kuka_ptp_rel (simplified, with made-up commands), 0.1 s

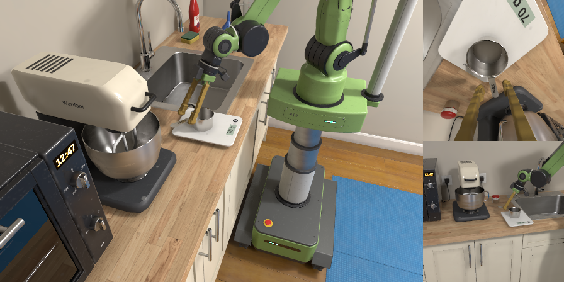R joints 46 8 141 3 62 -12, 462 -407 998, 36 -30 -88, 57 82 -5, 44. Torso joints 268. Camera 1240 -53 1607, -72 -25 -65, -32 95 0

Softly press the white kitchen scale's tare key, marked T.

PTP_REL {A1 0.56, A2 -2.80, A3 -1.85, A4 1.55, A5 0.96, A6 -3.70}
GRIP(4.1)
